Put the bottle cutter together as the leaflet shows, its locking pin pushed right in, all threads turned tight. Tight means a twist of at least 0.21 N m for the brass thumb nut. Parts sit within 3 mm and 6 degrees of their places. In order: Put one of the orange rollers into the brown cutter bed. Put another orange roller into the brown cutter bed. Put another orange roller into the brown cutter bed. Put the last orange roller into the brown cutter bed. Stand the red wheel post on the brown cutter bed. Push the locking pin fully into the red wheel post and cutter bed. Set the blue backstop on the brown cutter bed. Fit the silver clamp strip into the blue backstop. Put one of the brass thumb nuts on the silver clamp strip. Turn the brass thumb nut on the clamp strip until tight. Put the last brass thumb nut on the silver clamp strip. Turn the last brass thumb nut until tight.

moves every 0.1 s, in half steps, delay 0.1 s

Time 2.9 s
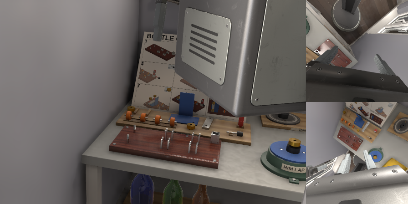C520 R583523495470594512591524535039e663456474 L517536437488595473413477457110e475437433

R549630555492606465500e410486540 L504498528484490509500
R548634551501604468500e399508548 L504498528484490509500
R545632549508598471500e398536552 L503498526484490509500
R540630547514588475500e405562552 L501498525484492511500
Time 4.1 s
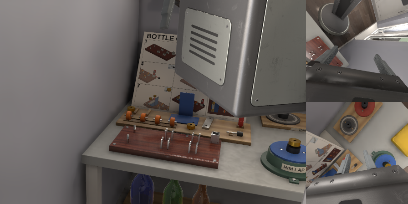C520 R600572514525594523569500427039e631473490 L519535448481584450423456454110e495442438

hold
R500500500 B500500501
B500500507
B500500519
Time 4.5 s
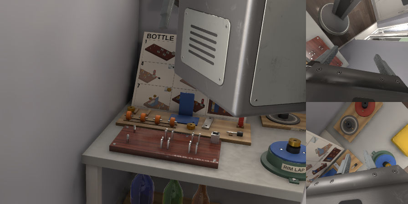C520 R599572515525594523569500428039e630473490 L518535448481584450423456454110e495442438

B500500534
R494498500 L493500498 B500500547
B500500558
R494500500 B500500566
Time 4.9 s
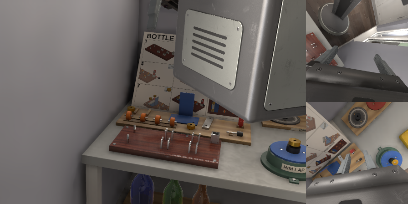C520 R578572518521594526578500437039e613473498 L507535441488584448430455444110e485442429

B500500572
R499498498 L499500498 B500500575
R499498498 B500500576
B500500574
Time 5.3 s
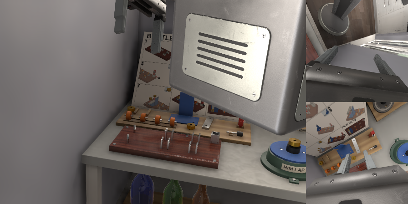C520 R543572518515594530590500456039e581473506 L490535427500584446444456430110e472442410

B500500567
B500500560
B500500550
R506500500 L504498501500500500500 B500500539
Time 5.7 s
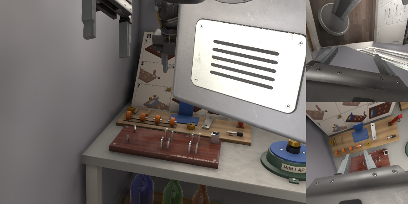C520 R514572512510594533596500473039e554473507 L479535413510584447457456421110e464442393

B500500525
R505500503 B500500512
R505500503 L503500503
hold
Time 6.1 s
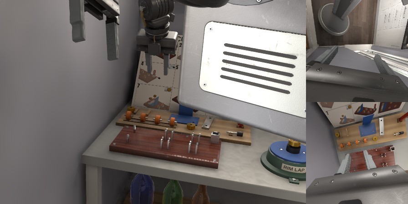C520 R508572510508594533597500478039e547473507 L477535409512585448461456419110e463442389

hold
hold
hold
R487506506
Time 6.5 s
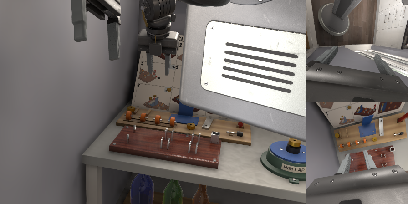C520 R508572510508594533597500478039e548473507 L477535410512584448461456419110e463442389

R473518516
R456546527
R445572532502498499500
R438592537
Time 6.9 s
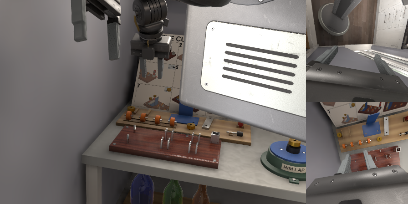C520 R500580515508594533598499478039e541480505 L477535410512585448461456419110e463442389

R438596537504498501500e449590473 Le500500500
R441594535e456600471
R449590533502498501500e462600467
R465576529
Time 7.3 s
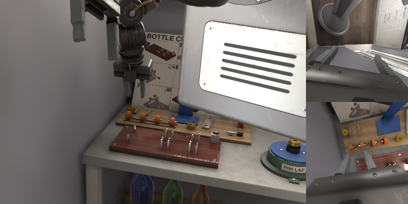C520 R490597521508593535598499479039e534494500 L477535410512584448461456419110e463442389

R477560523
R488540516
R494524508
R499512504
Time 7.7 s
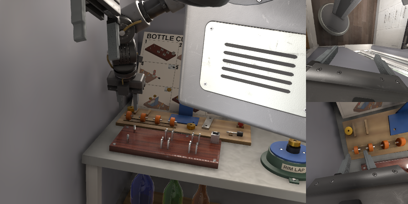C520 R485609525508593535598500479039e528507494 L477535410512584448461456419110e463442389

hold
hold
hold
R502518506
